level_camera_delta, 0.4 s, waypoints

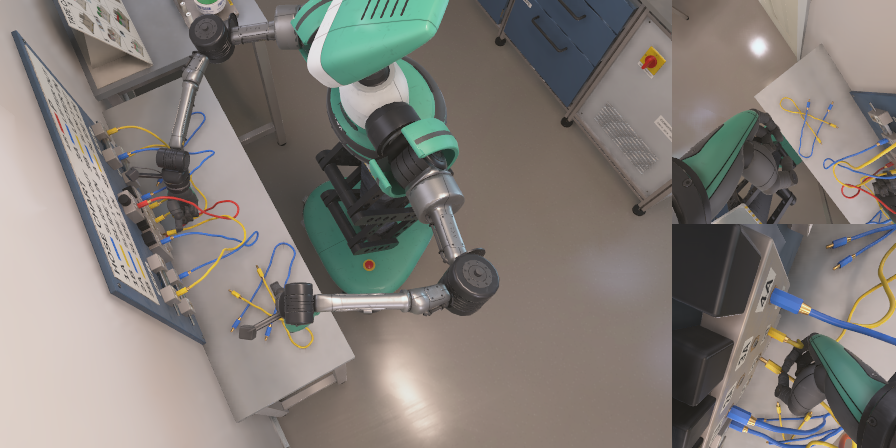R -445 1293 483, 10 49 -87, -26 85 45, 0, tips 18 39 107, 19 54 109, 7 46 63, -11 43 55, -22 42 51. L -144 1087 258, -40 64 65, -30 -76 57, 15, tips 18 -26 107, 17 -68 108, 7 -44 74, -10 -40 66, -21 -39 59. Base. Camera 2209, -2 93 36, 100 2 0

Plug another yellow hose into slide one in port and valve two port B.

R494495497501499501500t503521484i505479483m500500500r500500500l501500500 L500500500500500500499t500500500i500500500m500500500r500500500l500500500
